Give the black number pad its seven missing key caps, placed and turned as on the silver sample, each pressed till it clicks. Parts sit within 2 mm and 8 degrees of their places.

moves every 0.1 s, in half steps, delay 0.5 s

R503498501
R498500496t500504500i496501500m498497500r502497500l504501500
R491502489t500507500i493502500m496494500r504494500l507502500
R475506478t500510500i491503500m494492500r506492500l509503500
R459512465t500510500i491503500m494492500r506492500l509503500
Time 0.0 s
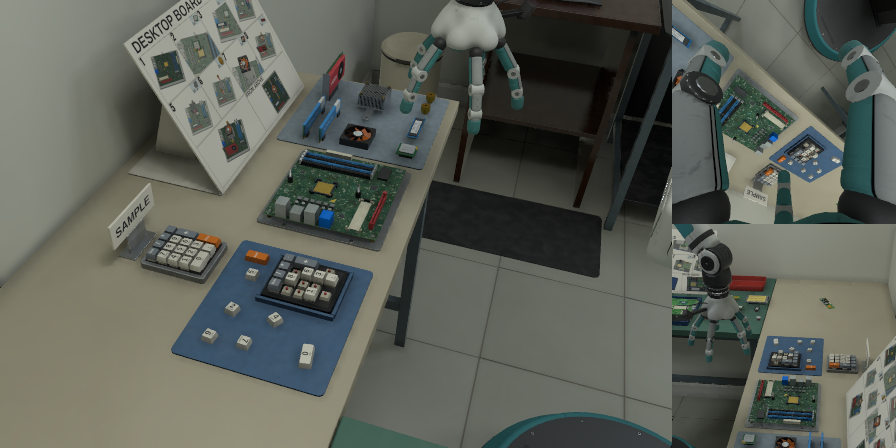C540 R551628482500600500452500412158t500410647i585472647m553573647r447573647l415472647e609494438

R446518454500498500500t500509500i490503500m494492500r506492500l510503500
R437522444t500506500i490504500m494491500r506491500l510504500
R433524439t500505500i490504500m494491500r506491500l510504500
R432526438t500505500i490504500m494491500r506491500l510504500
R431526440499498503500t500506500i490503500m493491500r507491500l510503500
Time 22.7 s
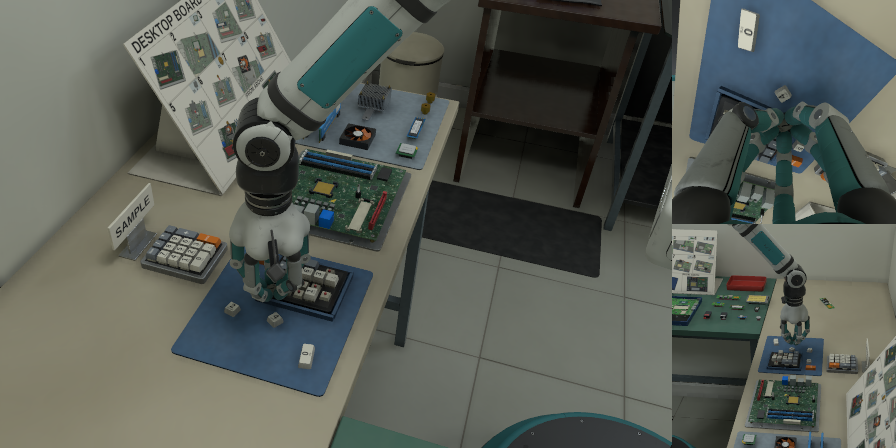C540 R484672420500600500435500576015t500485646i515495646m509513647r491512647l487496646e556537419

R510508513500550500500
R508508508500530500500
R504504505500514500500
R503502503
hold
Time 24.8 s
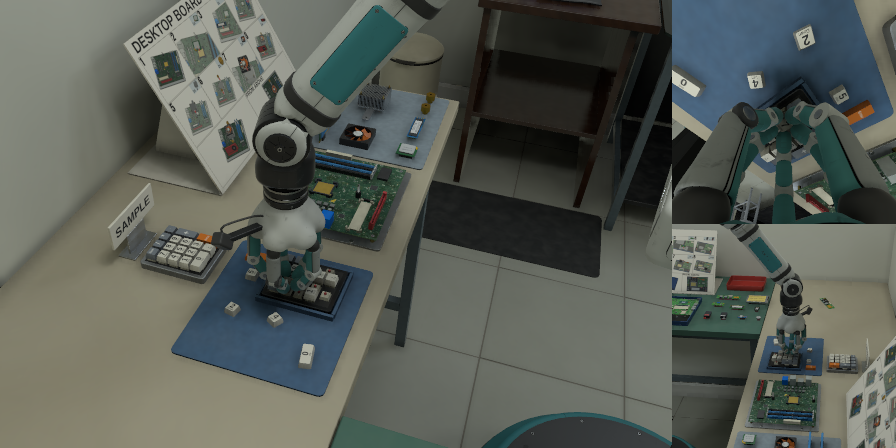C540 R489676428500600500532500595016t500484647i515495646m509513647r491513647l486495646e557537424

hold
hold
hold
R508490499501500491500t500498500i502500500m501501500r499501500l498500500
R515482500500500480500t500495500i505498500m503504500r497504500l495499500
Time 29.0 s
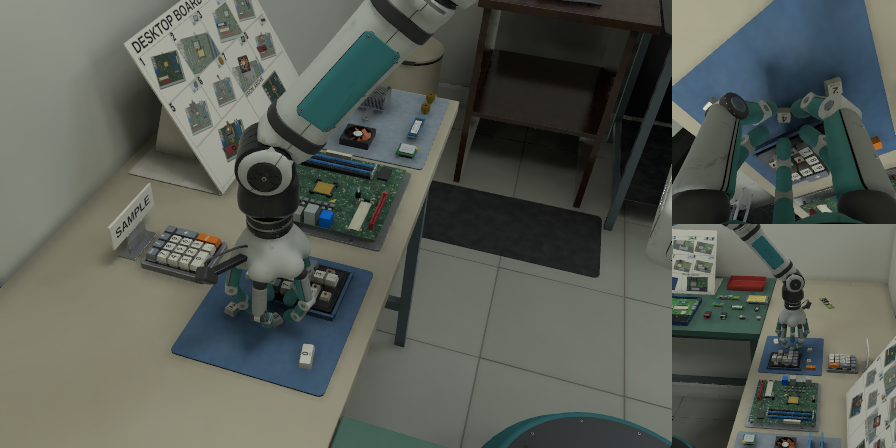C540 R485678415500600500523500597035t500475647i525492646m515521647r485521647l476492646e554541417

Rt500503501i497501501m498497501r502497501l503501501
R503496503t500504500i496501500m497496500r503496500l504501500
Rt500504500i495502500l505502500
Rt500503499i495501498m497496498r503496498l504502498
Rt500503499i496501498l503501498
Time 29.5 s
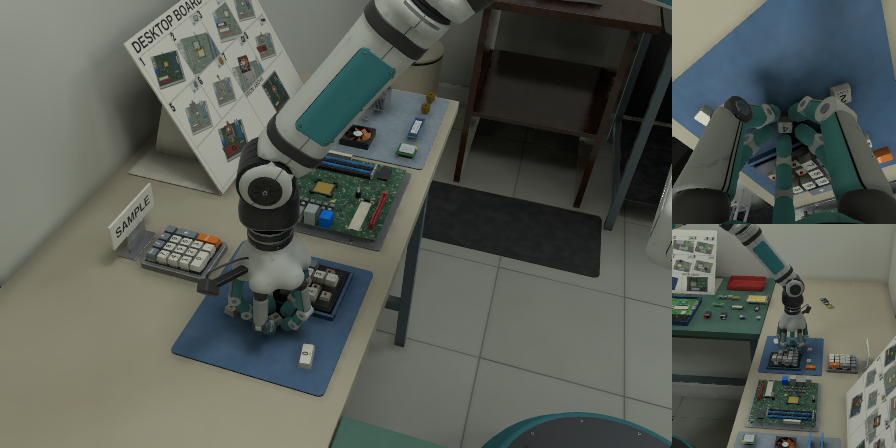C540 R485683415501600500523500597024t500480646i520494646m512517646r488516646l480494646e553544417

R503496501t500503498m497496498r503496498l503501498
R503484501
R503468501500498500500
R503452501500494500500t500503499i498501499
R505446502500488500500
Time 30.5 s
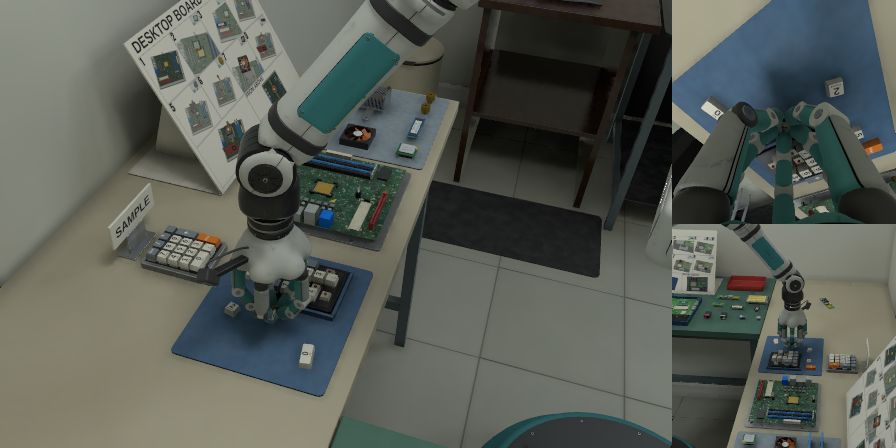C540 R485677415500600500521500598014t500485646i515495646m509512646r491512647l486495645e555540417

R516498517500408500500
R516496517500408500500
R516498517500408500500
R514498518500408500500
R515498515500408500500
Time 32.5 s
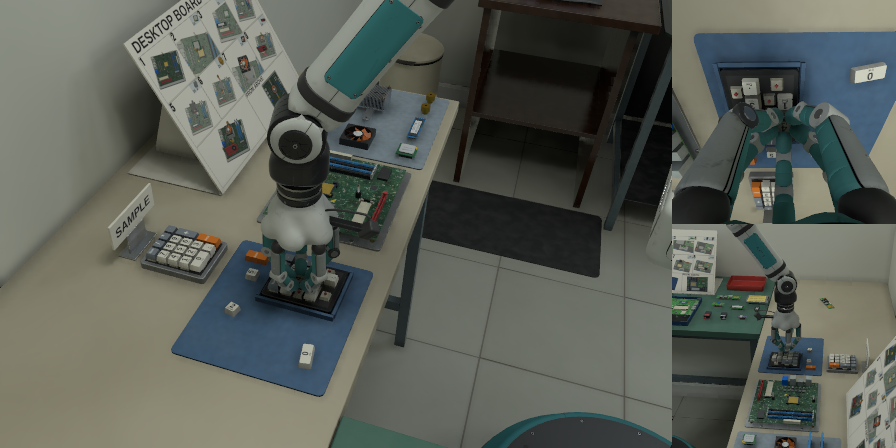C540 R493674426500600500405500469013t500485647i515495646m509512646r491512646l486495645e559532423

Rt500501500m499499500r501499500
Rt500499500i501500500m500501500r500501500l499500500
hold
Rt500499499m501501499r499501499
Rt500499500i501499500l498500500
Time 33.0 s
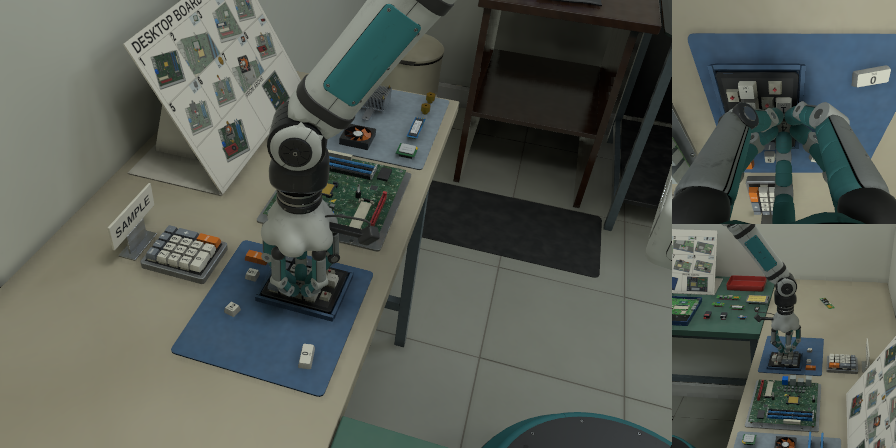C540 R493676426500600500405500468013t500485647i515495646m509512646r491512646l486495645e558534423

Rt500497500i503499500m502503500r498502500l496499500
Rt500494500i505498500m503505500r497505500l494498500
Rt500495500i504499500l495498501
Rl497499501
hold
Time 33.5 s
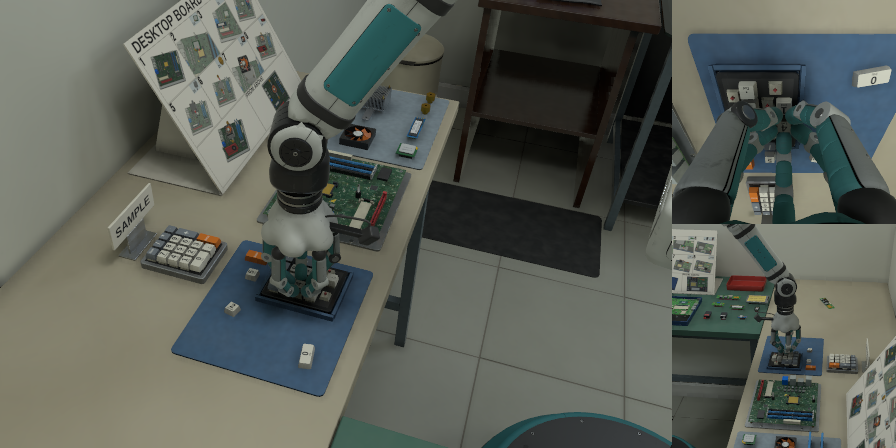C540 R493676426500600500405500468016t500484646i516495646m509513646r490513646l485495645e558534423

Ri501500501
hold
Ri501500500
hold
Rt500498500i502499500m502502501r499502501l498499501
R508490499497500493500t500495500i505498500m504504500r497504500l495498500
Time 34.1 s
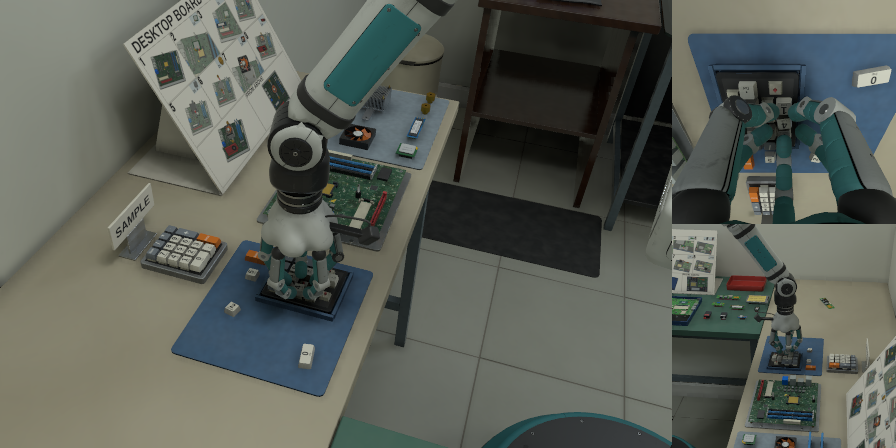C540 R493676426500600500405500468028t500478647i521493647m513518646r487518646l479493646e558534423

R514482496495500483500t500492500i508497500m505507500r495507500l491497500
R520482496491500473500t500490500i510497500m506509500r493509500l490497500
R524484494490500465500
R522488495490500467500
R518494497492500475500l498499500
R513500499494500485500t500499500
R507502501
R503506501499500498500
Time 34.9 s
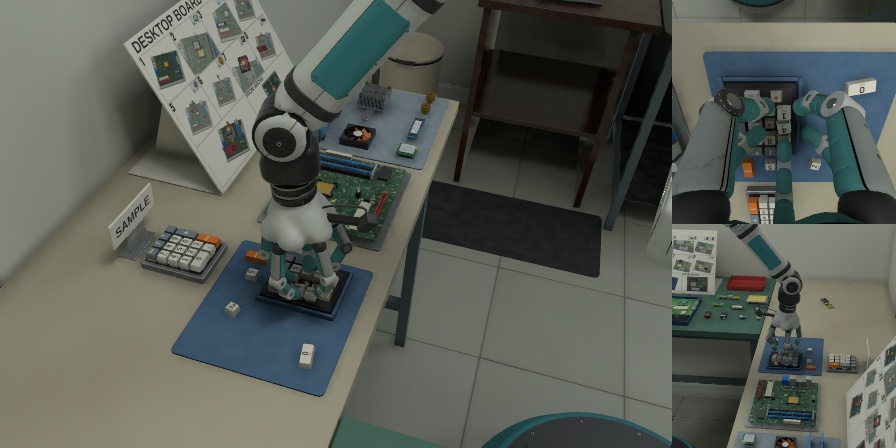C540 R497673425515599495406513468046t500469647i529490646m518525646r482525646l471491646e557535423

R501510502
R501514502
R501514502
hold
R506508499r497504503
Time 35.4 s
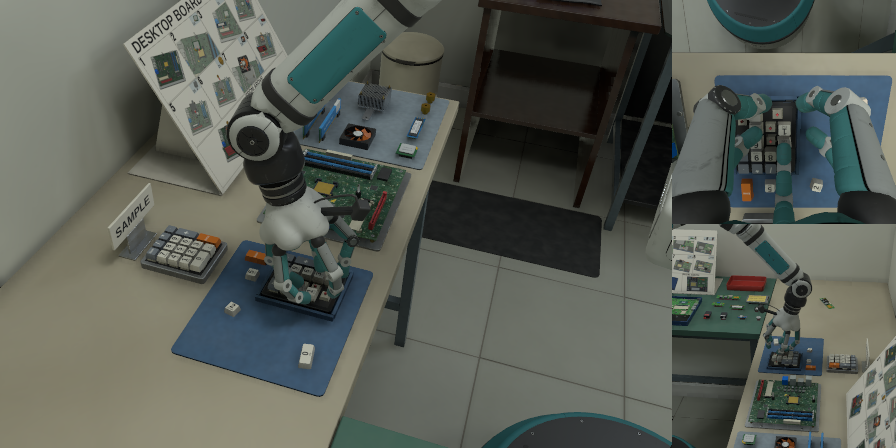C540 R500673424531595490409526467053t500466647i532490647m520528647r480528647l468489647e554542425

Rr496505503
Rr496506504
Rt500499500i502499500m501501500r494508504l498500500
R505500502r494509504
R502494504500500500500t500499500r493510505
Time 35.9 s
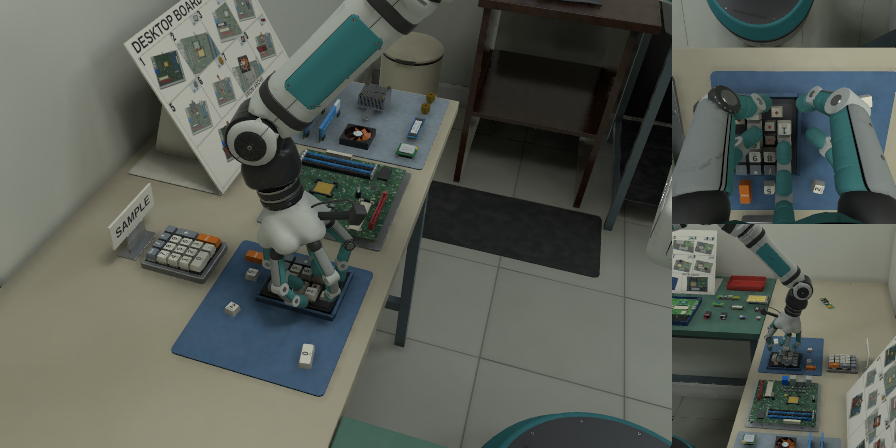C540 R499675424530595490409526467050t500466647i532490647m520528647r482524644l468489647e553544425

R489486515502500506500r492510504
R474482531505500511500r492510504
R456486549505500517500
R442490564506500524500r502498499
R435494571507498527500r504495498
R434500569509498527500r504494497
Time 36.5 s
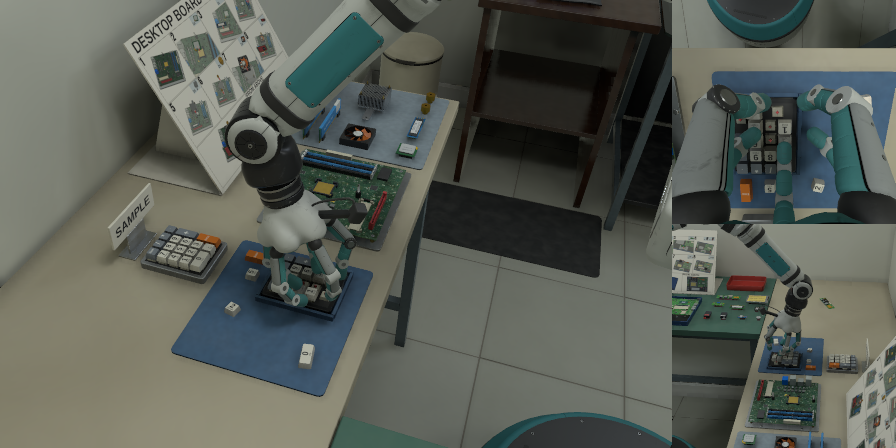C540 R499674425530595491409525467054t500465647i534489647m521529647r481527647l466489647e554544425

R446506558508500523500
R462510542506500519500
R478510525
R491510510502500506500
hold
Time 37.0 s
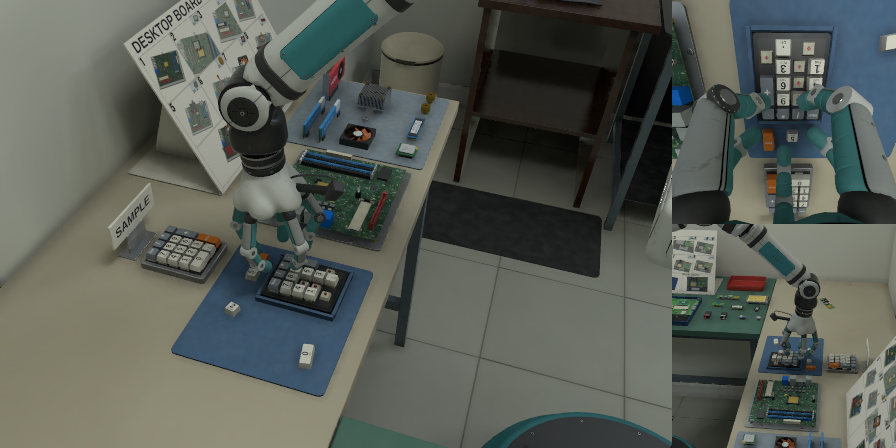C540 R484672440511599496406509467058t500464647i534489647m521529647r477532648l466489647e554543430

hold
R503496501
hold
R503500501t500502500i498501500m499498500r501499500l502500500
R498508501t500505500i495502500m497496500r503497500l505501500
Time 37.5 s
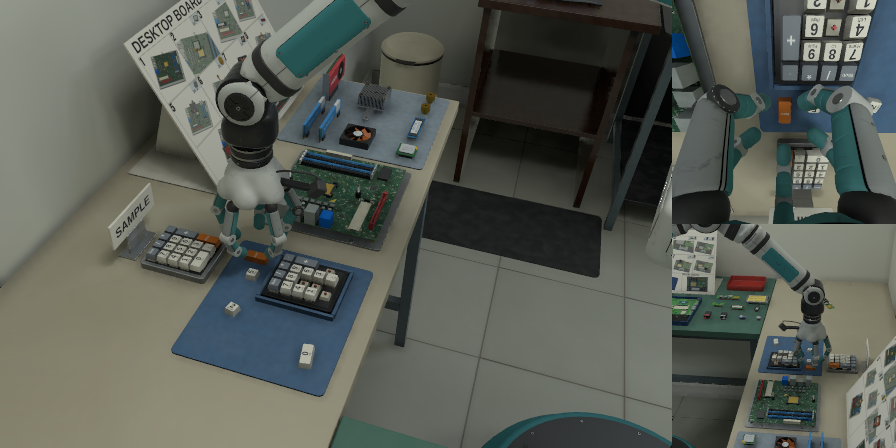C540 R475675448500600500405500467056t500464647i534489647m521529647r478529646l466489647e553547434

R496518502t500505500m497496500
R496526502i496501500m498497500r503497500l504501500
R498528501t500502499i497501499m498498499r501498499l502501499
R500520500t500503499i496501499m497496499r502497499l504501499
R502514499t500501500i499500500m500499500r501498500l501500500
R503506501t500502499i497501499m498497499r501498499l503501499
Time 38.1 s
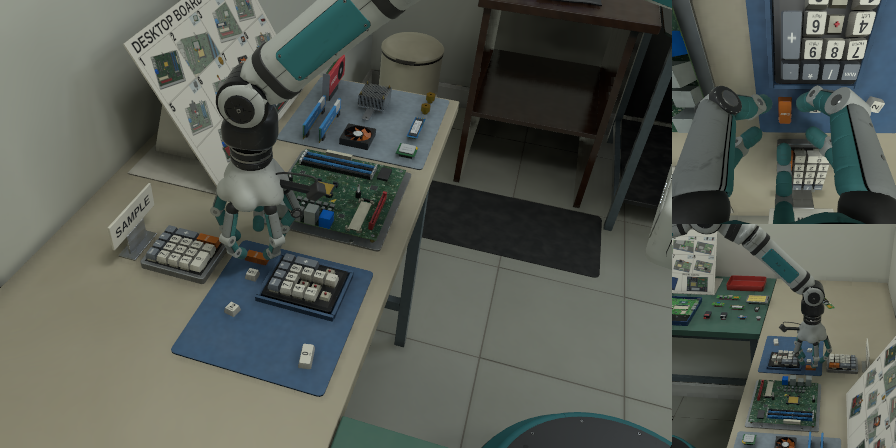C540 R475676448500600500405500467051t500468647i532490647m519527647r480528646l468490647e553548434

R504504500t500500501i500500501m500500501r499501501l500500501
Rt500501501i499501501m499499501r501498501l501501501
R506500499t500501500i498501499m499498499r501498500l502501499
R506498499t500501500i499500500m499499500r500500501l501500500
R507498501t500504500i496501500m498497500r501498500l504501500
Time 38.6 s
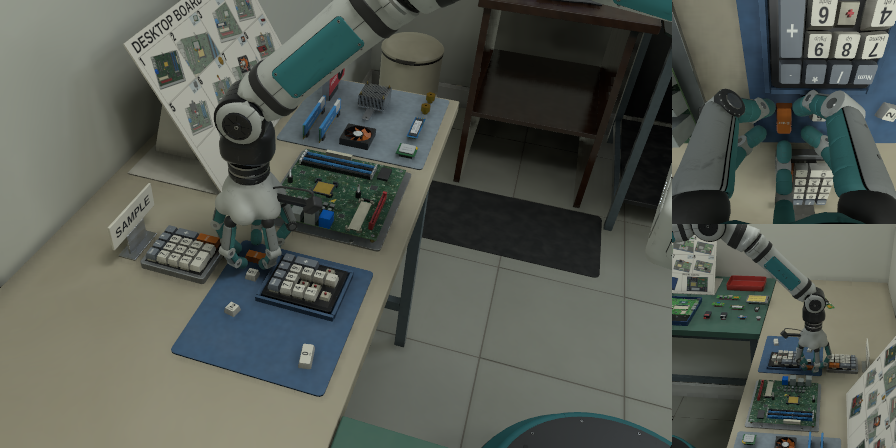C540 R474682448500600500405500467042t500471646i528491646m517523646r483524646l472491646e552554434

R507496501m498497501r503497501
Rt500504500i496501500r503496500l504501500
R504498500t500501500i499500500m500499500r502498500l501500500
Rt500503499i496502498m497496498r502497498l504501498
Rr502497498
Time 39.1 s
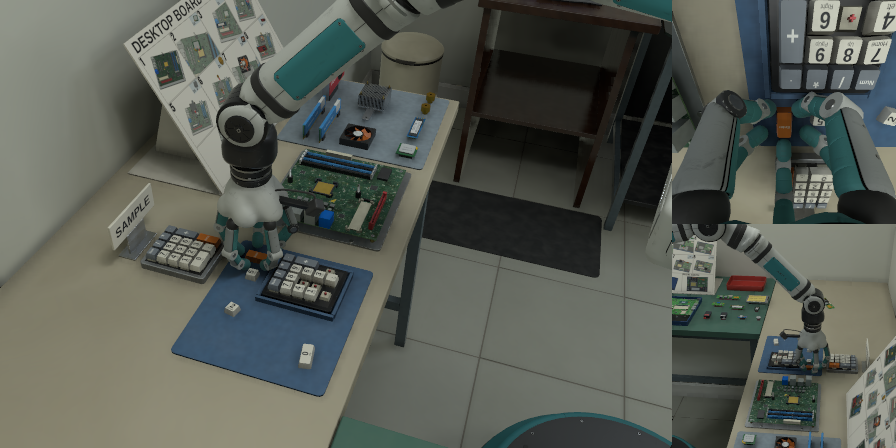C540 R475683448500600500405500467039t500473646i526492646m516521646r483523646l474492646e552554434

Rt500503499i496501498
R502496499i497500499l502501500
R502482499
R504466500
R508450499
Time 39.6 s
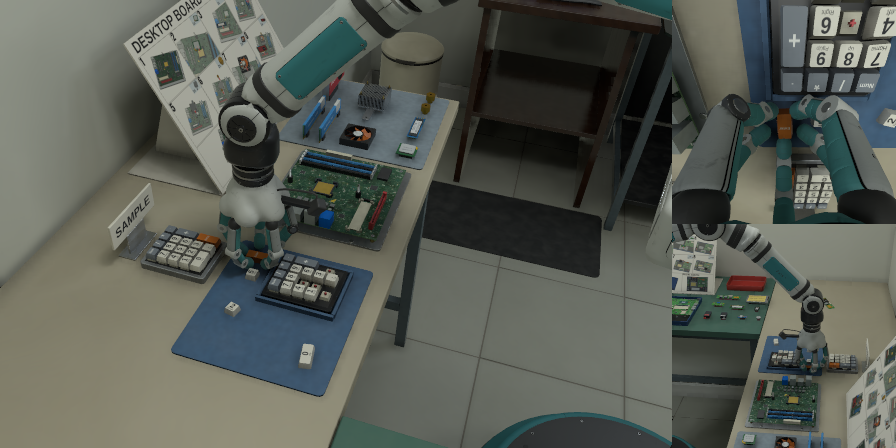C540 R475683448500600500405500467030t500477646i522493646m513518646r486520646l479493646e552553434

R520446496500502500500
R540460487
R567482478500504500500
R591496468500504500500
R603498465500504500500
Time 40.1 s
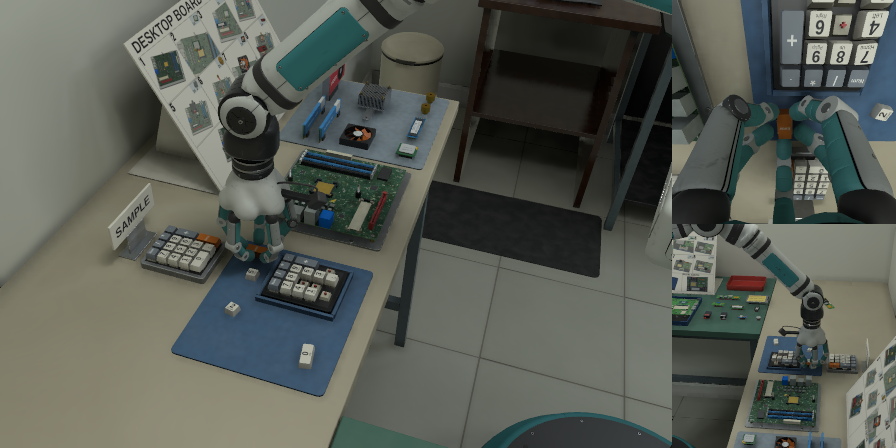C540 R476678448500600500405500467028t500478646i522493646m511516645r486520646l481494645e552550434

R593502469499504498500
R570508477499504498500
R542510486
R519506494
R506502499
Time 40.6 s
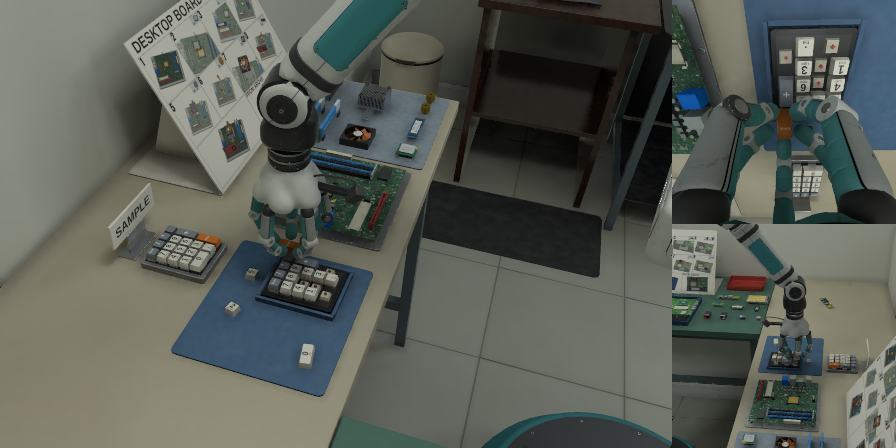C540 R492672442499600500405500470028t500478646i522493646m511516645r486520646l481494645e559535431

hold
R503498501
hold
hold
R501502502
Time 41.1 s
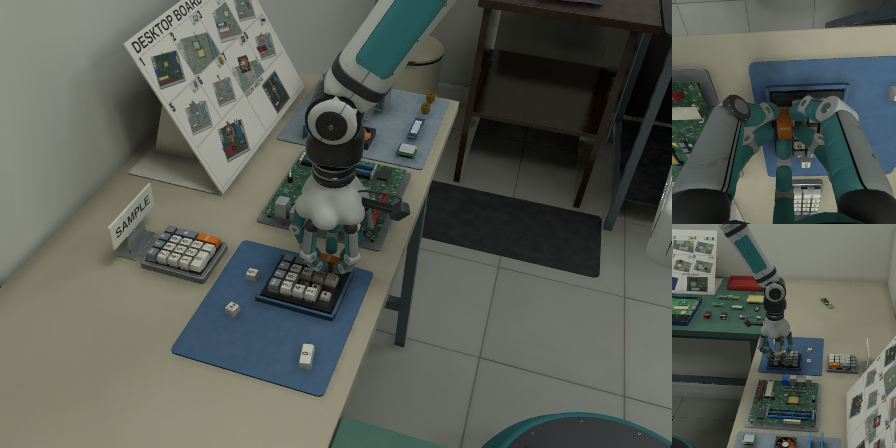C540 R504674438500600500404500472028t500478646i522493646m511515645r486520646l481494645e563527429

R500506500500498500500
R502506499
R503506501
hold
R503500501i498500500r502498499
Rt500501500i499500500r501499500
Rt500499500i501500500r500501500
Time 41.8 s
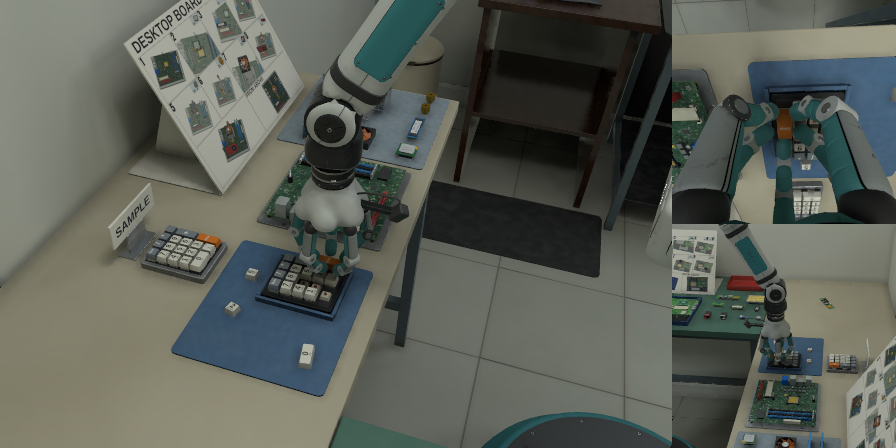C540 R504675438500600500404500471028t500478646i522493646m511515645r486520646l481494645e562528429

Rm501501500r499501500l499500500
Rt500499500l498499500
Rt500499500i501499500m501502500r499501500
Rt500497500i503499500m502503500r498503500l496499500
Rt500494500i505498500m504506501r497504500l493498501
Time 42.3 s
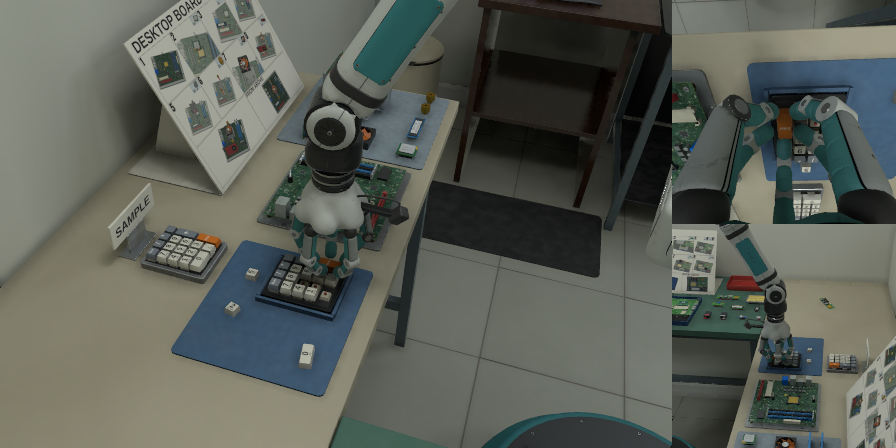C540 R504676438500600500404500471029t500477647i522493646m511515645r486520647l481494645e561529429

Ri505498500m505506501l493498501
Rm504505501r499501500
Rm502503501l497499501
hold
hold
